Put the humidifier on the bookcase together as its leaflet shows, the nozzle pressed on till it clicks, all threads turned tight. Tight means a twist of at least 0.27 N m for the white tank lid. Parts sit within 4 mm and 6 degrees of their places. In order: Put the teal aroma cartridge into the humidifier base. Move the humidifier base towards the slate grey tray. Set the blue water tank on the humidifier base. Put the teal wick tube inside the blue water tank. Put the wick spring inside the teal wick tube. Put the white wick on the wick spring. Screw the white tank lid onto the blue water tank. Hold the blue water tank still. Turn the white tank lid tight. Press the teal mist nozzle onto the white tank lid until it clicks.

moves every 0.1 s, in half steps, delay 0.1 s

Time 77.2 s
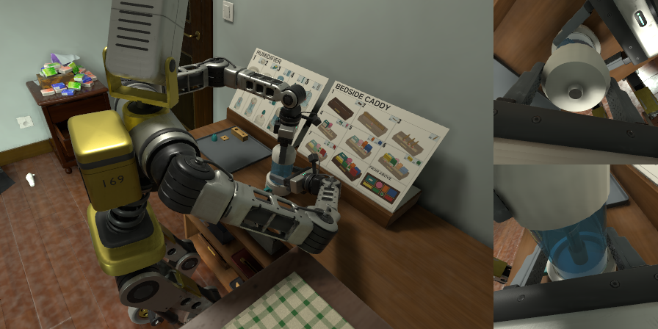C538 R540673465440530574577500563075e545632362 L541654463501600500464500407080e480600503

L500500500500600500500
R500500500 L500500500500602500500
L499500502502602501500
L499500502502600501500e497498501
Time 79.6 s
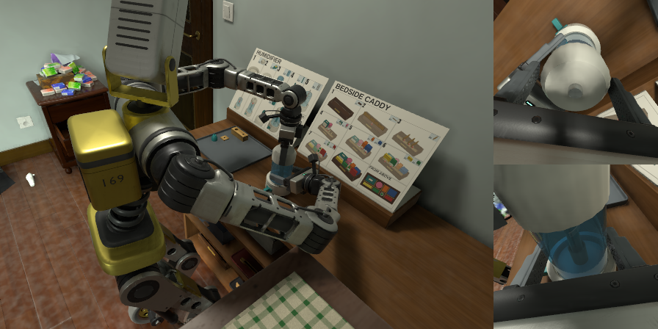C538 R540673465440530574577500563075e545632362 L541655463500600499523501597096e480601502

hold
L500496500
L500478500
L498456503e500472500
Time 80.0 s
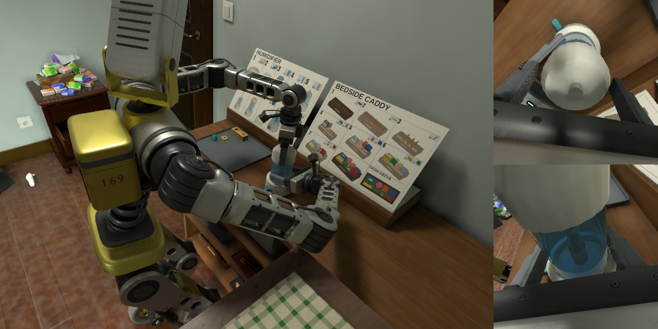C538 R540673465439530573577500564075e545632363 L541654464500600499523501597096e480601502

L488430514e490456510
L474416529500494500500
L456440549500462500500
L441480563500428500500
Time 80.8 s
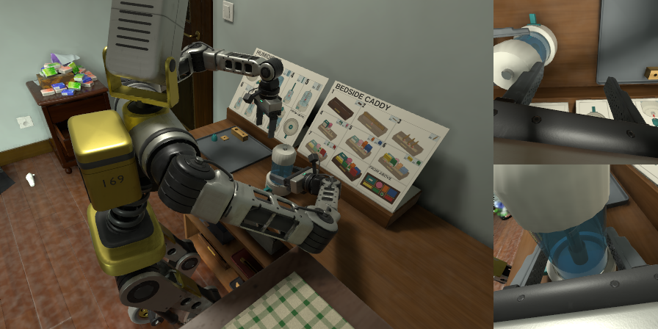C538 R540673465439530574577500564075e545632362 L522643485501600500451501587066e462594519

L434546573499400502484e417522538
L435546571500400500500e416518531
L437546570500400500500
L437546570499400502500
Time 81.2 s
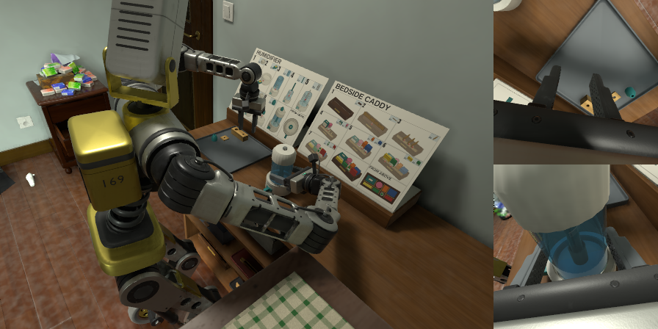C538 R540673465439530574577500564075e545632362 L508654501501600500404501528040e443598528

L435546574499400502500
L433548574500400500500
L431550578502400501500
L427550580501402503500
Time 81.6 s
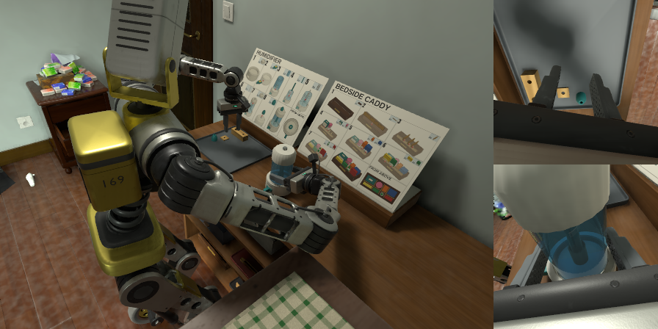C538 R540673465439530574577500564075e545632362 L493664517501600500411501454040e424603531

L430550580499412502500e432504494
L435548574500426500500e442496493
L452534553500450500500e458500492
L470520533500472500500
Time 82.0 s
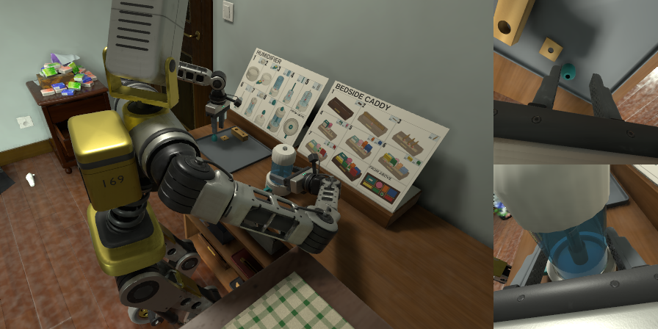C538 R540673465439531573577500564075e545632362 L477675535501600500458500409040e407604529

L486510517500488500500
hold
hold
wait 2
L501502498502484501500
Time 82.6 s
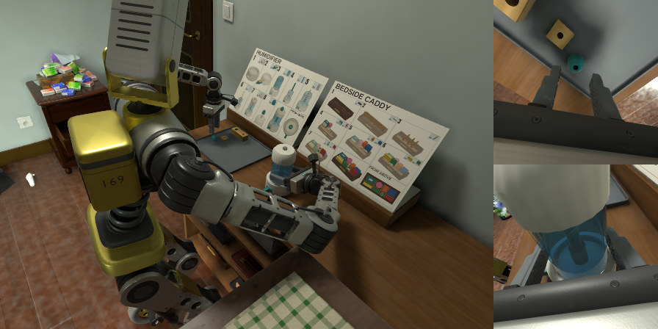C538 R540673465439530574577500564075e545632362 L476677537501600500463500407040e406605529

L501508498502472501500
L501528498500476500500
L502546501500486500500
L502548501500494500500
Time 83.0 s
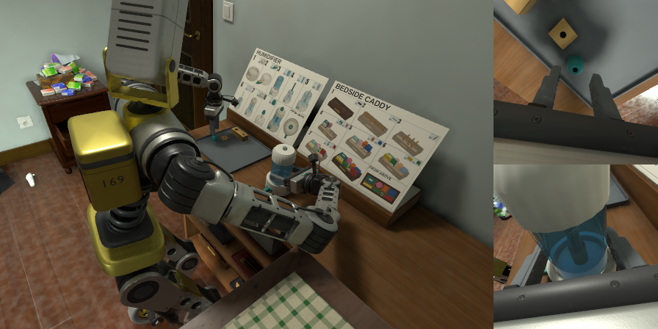C538 R540673465439530574577500564075e545632362 L476681537500600500478500402040e407606529

L500538500
L500522500
hold
L500500500
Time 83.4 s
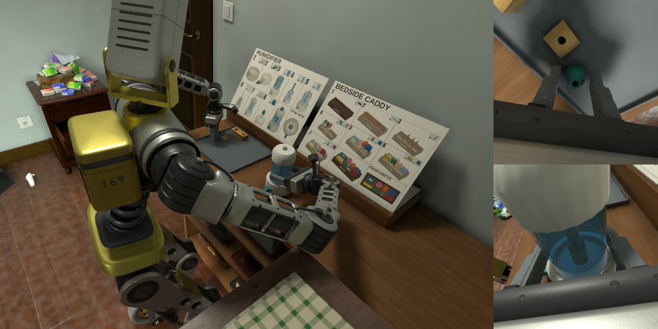C538 R540673465439530573577500564075e545632362 L476688537500600500479500402040e409608529

L498498499500500500478
hold
L500500500
hold
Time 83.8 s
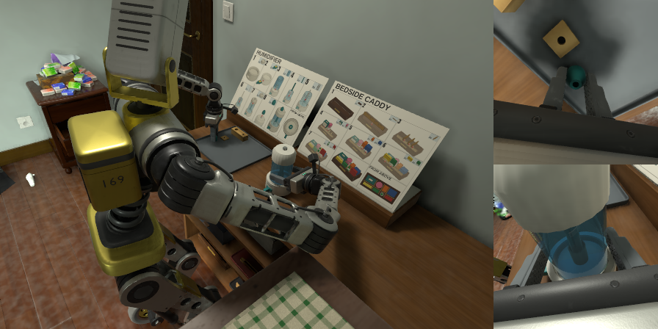C538 R540673465439530574577500564075e545632362 L476688537500600500479500402024e409608529

hold
L500500500500500500490
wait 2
L504478498
L509456492
L530444467500506500500
L552440440500514500500
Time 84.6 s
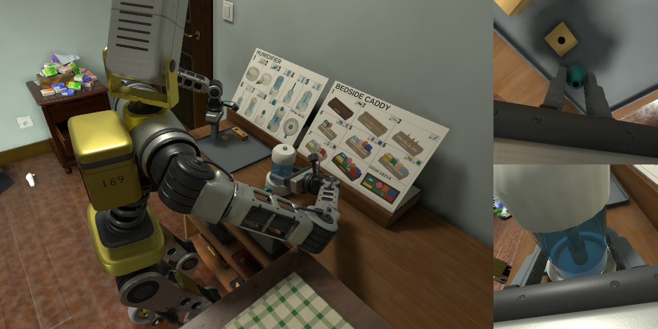C538 R540673465439530574577500564075e545632362 L477683536500600500479500402024e408607529

L569440422500518500500e560488508
L576444414500522500500e577488507
L577446413500526500500e586484503
L577446413500526500500e592484497
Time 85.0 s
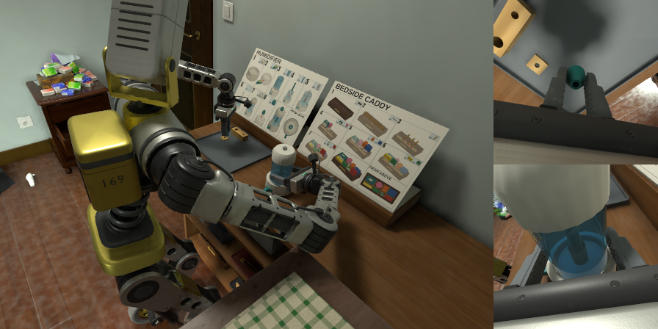C538 R540673465439530574577500564075e545632362 L491670520500600501467501406024e420604531

L579444414500526500500
L580444412498528499500
L580446412498528499500
L577446413500528500500
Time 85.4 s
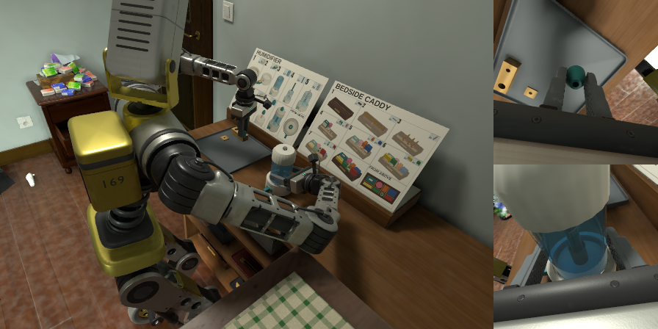C538 R540673465439530574577500564075e545632362 L508658501500600500448501415024e441601528

L577446413500528500500
L579446414498526499500e596466444
L579446414498524499500
L575450416500522500500
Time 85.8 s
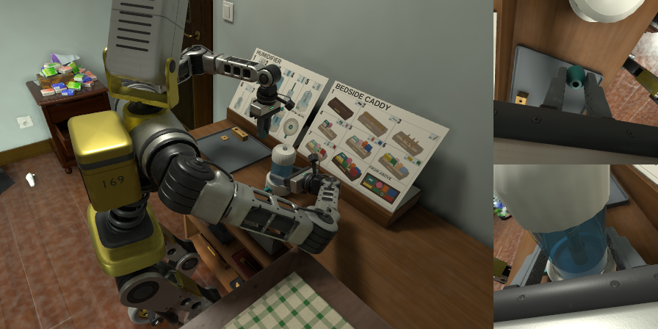C538 R540673465439530573577500564075e545632362 L525646481500600500431500427024e463595518

L565464426501518498500
L550480443499512497500
L529504468498506499500
L512524486500502500500
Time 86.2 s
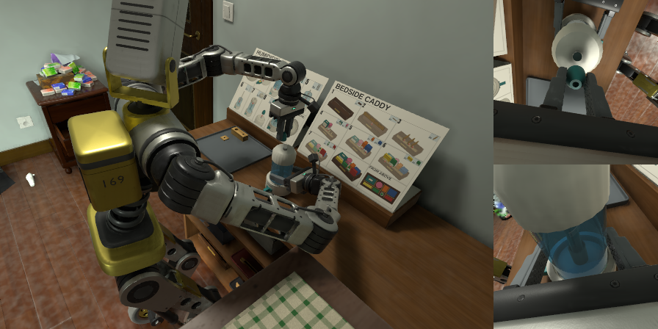C538 R540673465439530574577500564075e545632362 L540637465500600500422500438024e479591504

L502522497
L500508500
hold
hold
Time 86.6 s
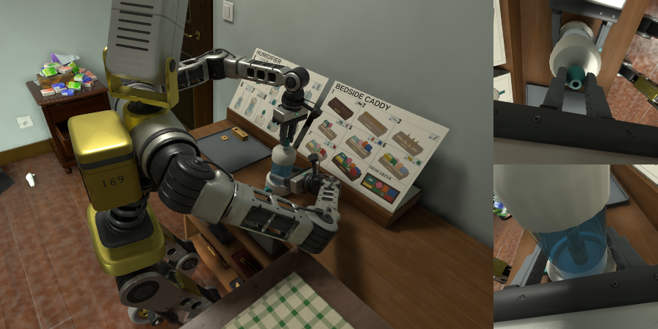C538 R540673465439530574577500564075e545632362 L541641463500600500421500438024e480593502

L500508500
L500516500
L500518500
L500514500
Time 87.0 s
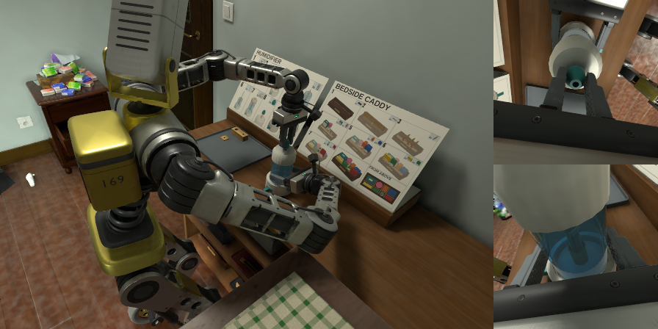C538 R540673465439530574577500564075e545632362 L541644463500600500421500438024e480594502

L500512500
L500514500
L500516500
L500520500
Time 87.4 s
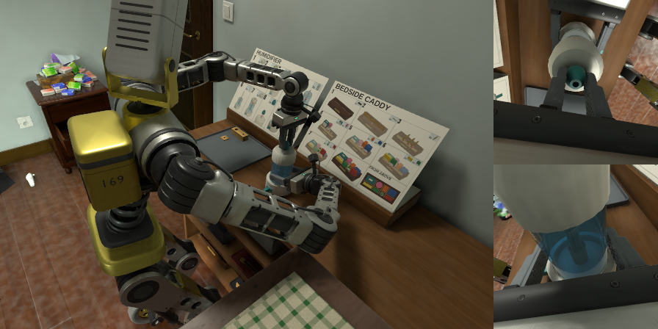C538 R540673465439530574577500564075e545632363 L541644463501600500421501438024e480595502

L500524500
L499528502
L499530502
L501534503
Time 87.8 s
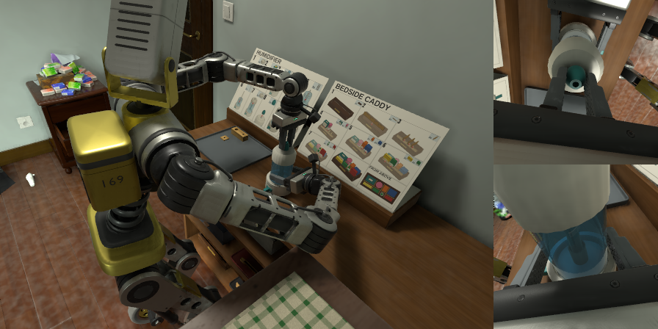C538 R540673465439530574577500563075e545632363 L541645463501600500421501438024e480595502

L502536501
L499532502
hold
hold
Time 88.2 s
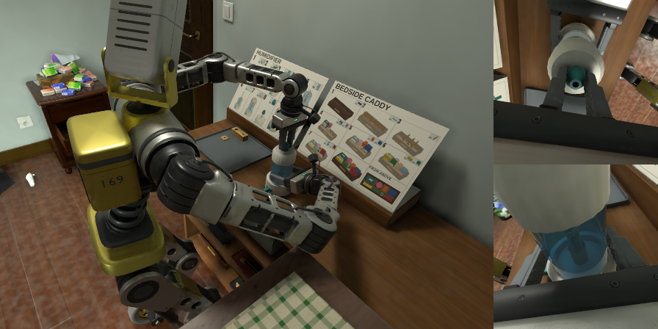C538 R540673465440530574577500563075e545632363 L541646463502600500421501438024e480596502

L499526502
L499520502
L499512502e500500500
L499504502e501492498
L499498502
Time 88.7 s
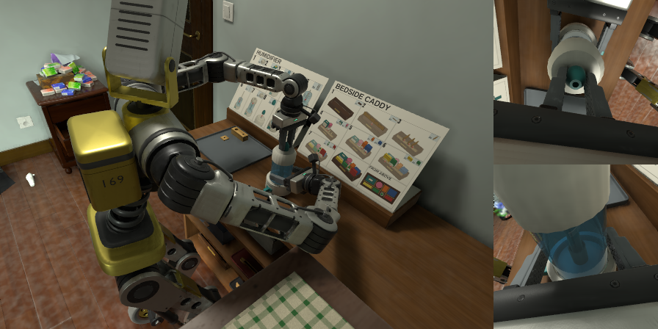C538 R540673465440530574577500563075e545632362 L541646463501600500421501438024e480596503

L500494500
L500492500
hold
hold
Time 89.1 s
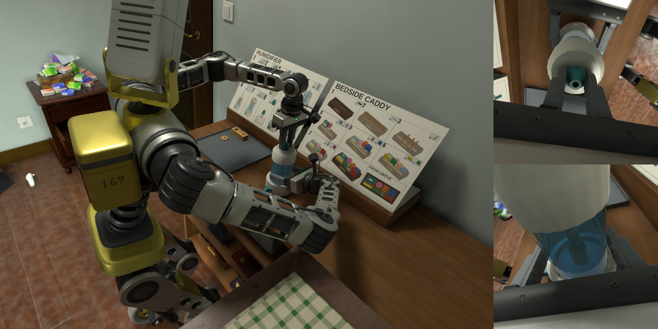C538 R540672465439530574577500564075e545632362 L541645463501600500421500438024e480595502

hold
R500504500499500497529 L500500500500500500515
R502504497 L500498500
R512496486 L500480500
R527488469 L497456501
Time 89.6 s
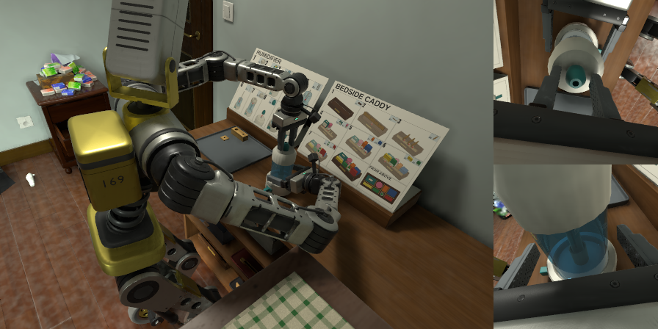C538 R540673465440531573577500564104e545632362 L541645464501600500421501438039e480594502

R545476445 L489432503
R561466424497500498500 L474420509
R571458416483500486500 L445432520
R572456414467500472500 L424452528e446476550
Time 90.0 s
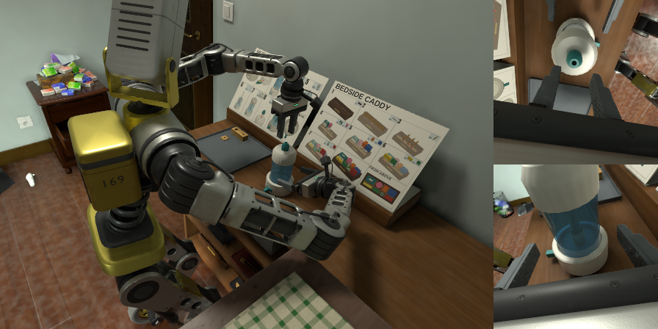C538 R549668453440532573577500563104e547627354 L539631464501600500421501438039e478588503

R567456418460500468500 L435472525e454484541
R561460424462500469500 L457486515
R548472444472500480500 L480494507
R528482467485500489500 L494498503
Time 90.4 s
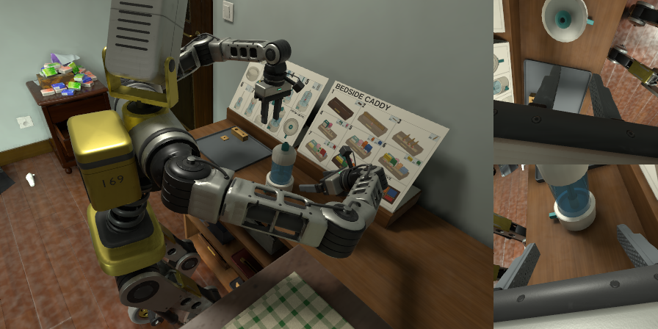C538 R564658435451562561577500563104e550610344 L525624469501600500421501438039e469585512

R512492486494500494500
hold
hold
hold
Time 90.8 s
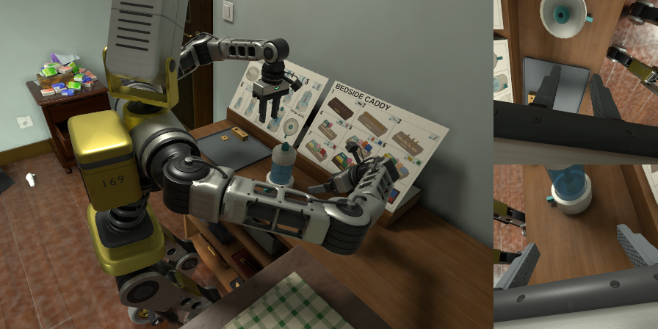C538 R568655431454569556578500563104e550606343 L525624470501600500421501438039e468585512

hold
hold
hold
hold
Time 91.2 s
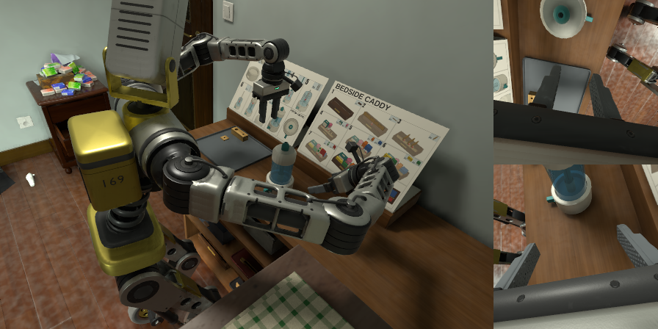C538 R568656431454569556578500563104e550606343 L525624470501600500421500438039e468585512

hold
hold
hold
hold
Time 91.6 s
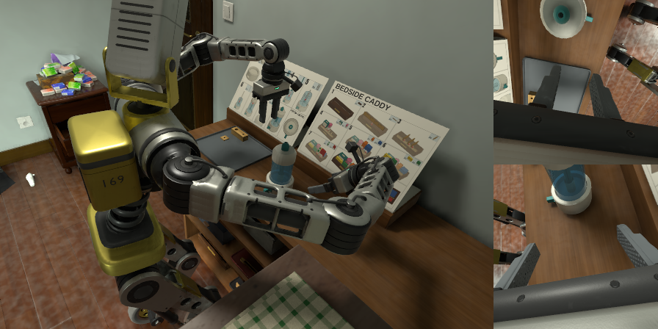C538 R568656431454569556578500563104e550606343 L525624470501600500421500438039e468585512

done
